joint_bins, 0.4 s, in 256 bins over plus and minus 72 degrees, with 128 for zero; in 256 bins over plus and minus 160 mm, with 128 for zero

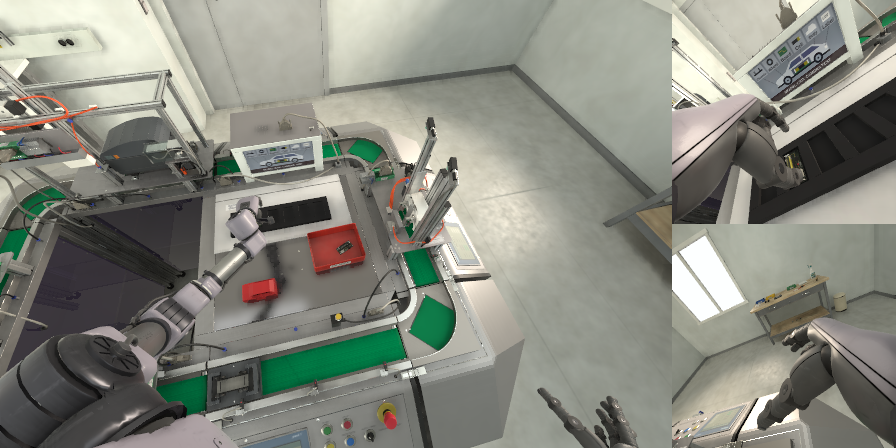R joints -28 32 127 -20 -43 123, 442 -377 299, 77 37 -51, 45 -89 3, 96, tips 15 -12 123, 26 105 124, 5 106 125, -16 106 122, -40 102 103. L joints -2 29 74 -17 -41 69, 459 585 75, 17 15 -97, -64 -74 -23, 38, tips 15 -10 124, 24 -83 126, 5 -44 74, -11 -40 66, -27 -38 59. Torso joints 706. Base. Head 36 60. Camera 214 39 885, 41 29 -87, 59 -81 0

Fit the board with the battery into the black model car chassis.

128 128 128 128 128 128 255 128 128 128 128 128 128 128 128 128 128 128 128 128 128 128 137 134 117 153 117 116 100 128 128 128 128 128 128 128 128 128 128 128 128 128 128 128 128 128 128 128 128 128
